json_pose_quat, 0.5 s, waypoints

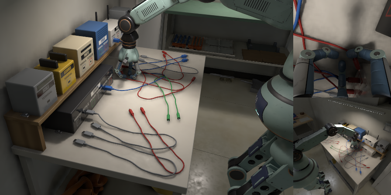R 646 -86 3, 0 0 -100, 93 -37 0, 20, tips 0 -17 133, 16 10 134, -16 9 134. Base. Camera 324 915 565, 19 -82 -54, -97 -25 4
{"arm": {"position": [0.646, -0.086, 0.003], "rotation": [0.001, 0.827, 0.562, 0.001], "gripper": 0.020, "thumb": [0.000, -0.017, 0.133], "index": [0.016, 0.010, 0.134], "middle": [-0.016, 0.009, 0.134]}, "base": [0.000, 0.000, 0.000]}

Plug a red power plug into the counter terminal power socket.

{"arm": {"position": [0.647, -0.086, -0.003], "rotation": [0.001, 0.827, 0.562, 0.000], "thumb": [0.000, -0.016, 0.132], "index": [0.017, 0.012, 0.136], "middle": [-0.014, 0.009, 0.133]}}
